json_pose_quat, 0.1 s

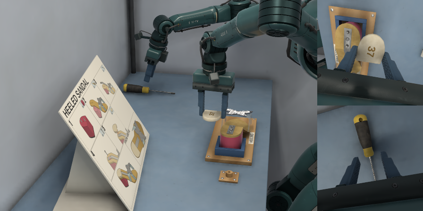R 666 -143 68, 28 0 -96, 3 -100 1, 46. L 356 257 120, 0 1 -100, 100 -7 0, 53. Base. Camera 160 1526 683, 25 -89 -39, -96 -26 -2
{"right": {"position": [0.666, -0.143, 0.068], "rotation": [0.001, 0.990, 0.017, 0.142], "gripper": 0.046}, "left": {"position": [0.356, 0.257, 0.120], "rotation": [0.001, -0.731, -0.683, -0.004], "gripper": 0.053}, "base": [0.000, 0.000, 0.000]}

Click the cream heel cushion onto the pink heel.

{"left": {"position": [0.352, 0.257, 0.119], "gripper": 0.044}}
